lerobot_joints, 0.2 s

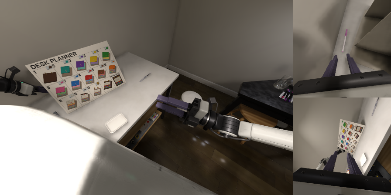R joints 82 37 -121 105 -134 -35 -67, 390 83 1000, 0 100 0, 0 0 -100, 40. L joints 20 97 -81 53 13 43 -96, 301 784 845, 60 3 -80, 5 -100 0, 38. Torso joints 382. Base. Head 24 52. Camera 139 31 1345, 57 25 -78, 41 -91 0
{"right_j1.pos": 82.5, "right_j2.pos": 36.9, "right_j3.pos": -120.5, "right_j4.pos": 105.2, "right_j5.pos": -134.2, "right_j6.pos": -34.7, "right_j7.pos": -67.3, "right_grip.pos": 31, "left_j1.pos": 19.9, "left_j2.pos": 97.3, "left_j3.pos": -81.4, "left_j4.pos": 53.0, "left_j5.pos": 12.7, "left_j6.pos": 42.8, "left_j7.pos": -95.7, "left_grip.pos": 30, "t1.pos": 382.3, "forward.pos": 0.0, "left.pos": 0.0, "turn_left.pos": 0.0, "pan.pos": 24.1, "tilt.pos": 51.6}

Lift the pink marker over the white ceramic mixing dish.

{"right_j1.pos": 82.5, "right_j2.pos": 36.9, "right_j3.pos": -120.5, "right_j4.pos": 105.2, "right_j5.pos": -134.2, "right_j6.pos": -34.7, "right_j7.pos": -67.3, "right_grip.pos": 31, "left_j1.pos": 19.9, "left_j2.pos": 96.8, "left_j3.pos": -80.4, "left_j4.pos": 52.9, "left_j5.pos": 11.4, "left_j6.pos": 42.3, "left_j7.pos": -94.8, "left_grip.pos": 30, "t1.pos": 382.2, "forward.pos": -0.2, "left.pos": 0.0, "turn_left.pos": 0.0, "pan.pos": 24.1, "tilt.pos": 51.5}
